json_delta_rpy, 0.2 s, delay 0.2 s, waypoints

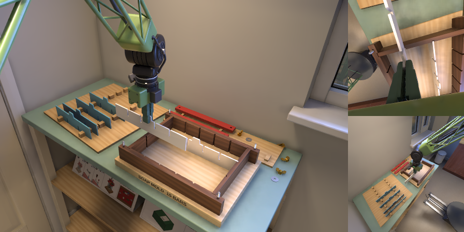R 907 3 141, 0 0 -100, 94 -33 0, 3. Base. Camera 256 -281 632, 80 24 -55, 31 -95 3

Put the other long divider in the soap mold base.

{"arm": {"position": {"x": -39.1, "y": -123.0, "z": -5.0}, "rotation": {"roll": 0.2, "pitch": 0.4, "yaw": 1.3}, "grip": 0.00}, "base": {"forward": 0.4, "left": -0.1, "turn_left": 0.0}}
